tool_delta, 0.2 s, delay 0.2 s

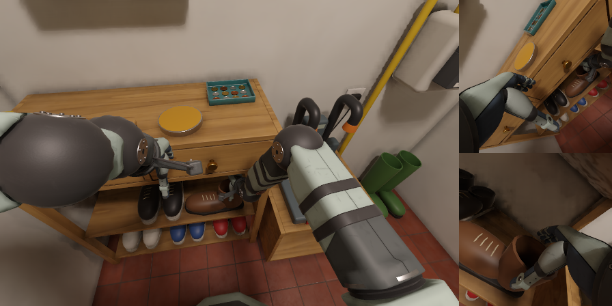R -3 691 449, -27 96 12, -11 -15 98, 81, tips 13 -16 100, 18 95 101, 3 95 102, -11 96 99. L -130 331 249, 0 100 0, 15 0 -99, 81, tips 13 10 103, 18 -89 104, 3 -89 105, -11 -90 102. Camera 767, 0 73 68, 100 0 0

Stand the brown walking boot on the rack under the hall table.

R502439464500500500500t499494497i500505497m500505497r500506496 L500500500500500500500
